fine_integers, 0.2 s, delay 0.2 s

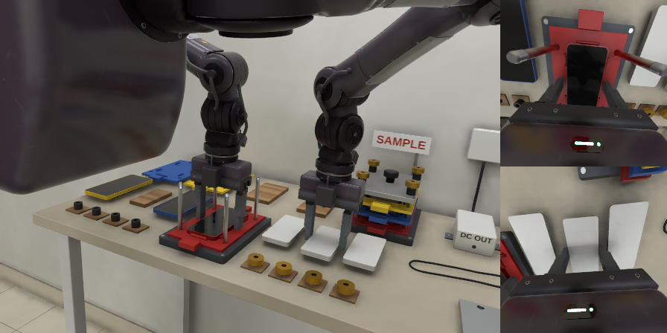R 482 -200 25, -1 0 -100, -1 -100 0, 55. L 428 4 35, 0 0 -100, 0 -100 0, 77. Base. Camera -201 -371 354, 86 43 -28, 46 -89 6
48213,-19958,2482,-31393,83,85,5513,42765,441,3484,-31410,-77,-65,7745,0,0,0

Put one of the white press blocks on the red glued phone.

47500,-17073,8310,-31382,86,66,4538,43839,2382,10239,-31420,-79,-83,7745,20,0,1
